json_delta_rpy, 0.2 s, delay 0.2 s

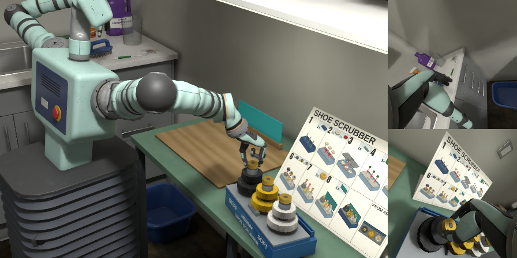R 329 -497 172, 0 0 -100, 74 -67 0, 13, tips 11 22 104, 12 58 105, 6 38 52. L 380 450 343, 0 0 -100, -76 -64 0, 81, tips 13 10 103, 18 -89 104, 3 -90 105. Base. Camera -542 -1285 862, 57 69 -45, 78 -63 2

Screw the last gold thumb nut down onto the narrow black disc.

{"right": {"thumb": {"thumb_x": -4.1, "thumb_y": -20.3, "thumb_z": 6.5}, "index": {"index_x": -3.6, "index_y": 21.7, "index_z": 7.5}}}
